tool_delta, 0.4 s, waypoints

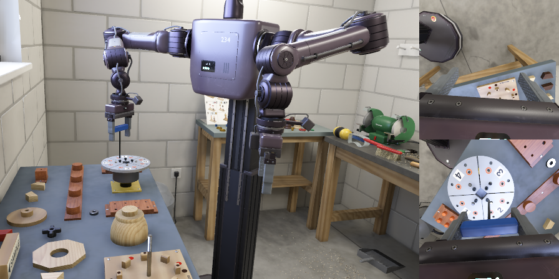R -315 339 1314, 0 100 0, -44 0 -90, 79. L 154 299 823, 0 100 0, -6 0 -100, 110. Base. Camera 552, 2 25 97, 100 -7 0

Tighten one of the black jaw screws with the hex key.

R497495512500500500490 L500500500 B500500500
